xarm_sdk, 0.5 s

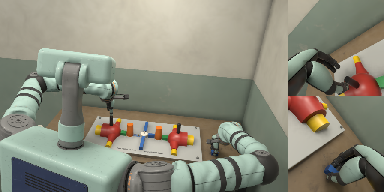R 619 -329 15, 0 0 -100, 93 38 0, 10, tips 12 29 105, 18 51 105, 3 52 105. L 545 155 135, 7 -2 -100, -82 -58 -5, 35, tips 12 -16 105, 18 -63 106, 4 -64 106. Base. Camera -382 -383 760, 83 33 -45, 39 -92 4
right.set_servo_cartesian([618.9, -329.2, 14.9, 179.9, 0.1, 112.3])
right.set_gripper_position(107)
right.move_thumb(12.4, 28.8, 104.8)
right.move_index(18.1, 51.0, 105.4)
right.move_middle(3.3, 52.2, 105.3)
left.set_servo_cartesian([544.5, 155.5, 135.2, -177.2, -3.5, -55.0])
left.set_gripper_position(372)
left.move_thumb(12.4, -15.7, 104.7)
left.move_index(17.8, -63.4, 105.5)
left.move_middle(3.7, -63.7, 105.5)
base.move(0.0, 0.0, 0.0)

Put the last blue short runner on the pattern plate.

right.set_servo_cartesian([618.3, -321.2, 69.3, 179.8, 0.1, 111.8])
right.set_gripper_position(0)
right.move_thumb(13.8, 44.2, 99.6)
right.move_index(17.6, 41.6, 101.7)
right.move_middle(3.5, 48.1, 103.7)
left.set_servo_cartesian([520.4, 218.7, 131.9, -177.9, -2.8, -68.0])
left.set_gripper_position(642)
left.move_thumb(12.4, -2.8, 104.7)
left.move_index(17.8, -75.8, 105.6)
left.move_middle(3.7, -75.9, 105.5)
base.move(0.0, -0.1, 0.0)
